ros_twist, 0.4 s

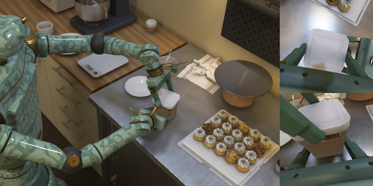R 666 126 41, 41 80 -44, 89 -45 0, 85. L 676 156 108, 36 -18 -91, -45 -89 0, 95. Camera 639 -1011 1195, -5 74 -68, 100 8 2

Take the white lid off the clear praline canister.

right_twist: {linear: {x: 0.002, y: 0.000, z: 0.000}, angular: {x: 0.00, y: 0.00, z: 0.00}}
right_gripper: {position: 0.075}
left_twist: {linear: {x: 0.001, y: 0.000, z: 0.024}, angular: {x: 0.00, y: 0.00, z: 0.00}}
left_gripper: {position: 0.085}
